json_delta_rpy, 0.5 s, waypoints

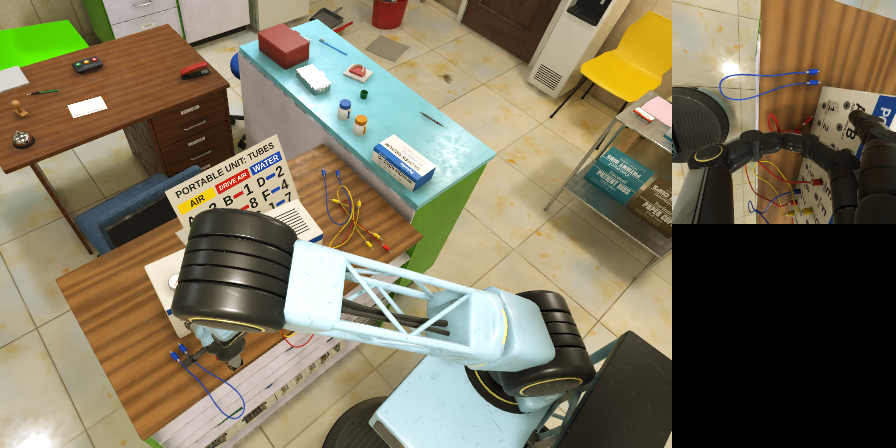R 574 300 186, 26 3 -97, 97 -5 25, 0, tips 0 -14 158, 30 93 177, 0 4 162, -30 94 177. Base. Camera 147 449 1303, 36 -47 -80, -70 -71 9

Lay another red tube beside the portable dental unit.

{"arm": {"position": {"x": -58.8, "y": 11.2, "z": -66.7}, "rotation": {"roll": -0.2, "pitch": -0.1, "yaw": 0.0}, "thumb": {"thumb_x": 0.0, "thumb_y": 7.0, "thumb_z": -4.0}, "index": {"index_x": 0.0, "index_y": 0.4, "index_z": 0.4}, "middle": {"middle_x": 0.0, "middle_y": -13.0, "middle_z": -9.0}, "ring": {"ring_x": 0.0, "ring_y": 0.1, "ring_z": 0.0}}}
